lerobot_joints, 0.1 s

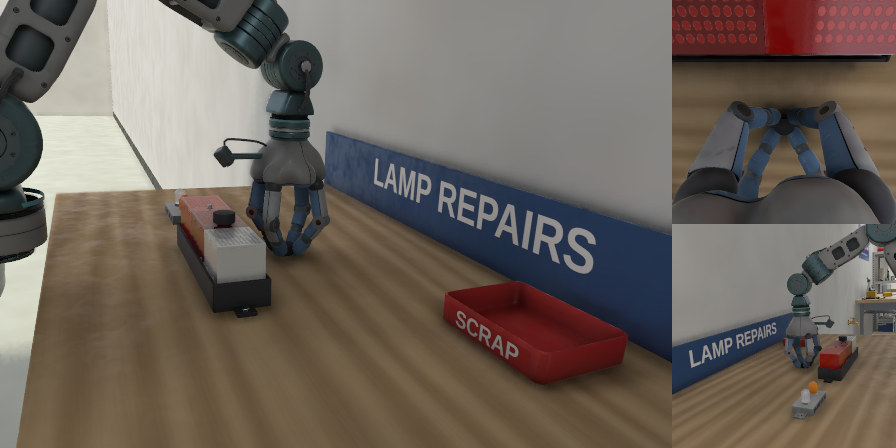R joints 31 -40 21 105 0 54 -38, 576 -21 870, 0 0 -100, 67 74 0, 20, tips 0 -19 157, 19 0 157, 0 20 157, -20 0 157. Torso joints 528. Base. Camera 340 -815 1130, 36 90 -27, 93 -36 5
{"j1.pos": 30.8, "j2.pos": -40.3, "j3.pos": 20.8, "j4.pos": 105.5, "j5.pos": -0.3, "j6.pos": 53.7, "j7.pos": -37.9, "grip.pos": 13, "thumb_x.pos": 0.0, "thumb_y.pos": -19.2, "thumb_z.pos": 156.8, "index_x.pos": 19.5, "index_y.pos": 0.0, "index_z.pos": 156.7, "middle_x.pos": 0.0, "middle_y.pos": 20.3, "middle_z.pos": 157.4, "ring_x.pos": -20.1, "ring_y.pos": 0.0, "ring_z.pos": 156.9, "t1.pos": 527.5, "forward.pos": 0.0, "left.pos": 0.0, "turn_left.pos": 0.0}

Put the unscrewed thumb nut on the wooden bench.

{"j1.pos": 30.8, "j2.pos": -40.4, "j3.pos": 20.8, "j4.pos": 105.6, "j5.pos": -0.3, "j6.pos": 53.6, "j7.pos": -38.0, "grip.pos": 11, "thumb_x.pos": 0.0, "thumb_y.pos": -19.8, "thumb_z.pos": 156.8, "index_x.pos": 20.0, "index_y.pos": 0.0, "index_z.pos": 156.7, "middle_x.pos": 0.0, "middle_y.pos": 21.8, "middle_z.pos": 157.4, "ring_x.pos": -21.7, "ring_y.pos": 0.0, "ring_z.pos": 156.9, "t1.pos": 527.5, "forward.pos": 0.0, "left.pos": 0.0, "turn_left.pos": 0.0}
